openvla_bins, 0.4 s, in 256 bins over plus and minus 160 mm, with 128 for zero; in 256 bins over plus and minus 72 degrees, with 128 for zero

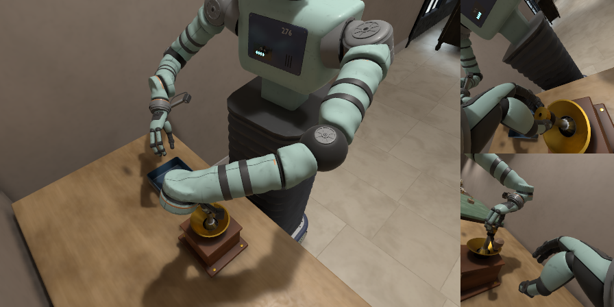R -190 -14 843, 25 93 27, -31 34 -89, 46, tips 13 10 105, 20 69 106, 5 68 106. L -58 133 739, 1 70 71, -25 69 -68, 22, tips 15 -22 105, 20 -56 105, 5 -57 105. Base. Camera 1653, -1 -70 -72

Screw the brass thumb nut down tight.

128 128 128 128 128 128 146 128 128 128 128 128 128 128 128 128 129 129 128 127 76 74 87 128 131 128 128 125 128 128 125 128 128 128 128
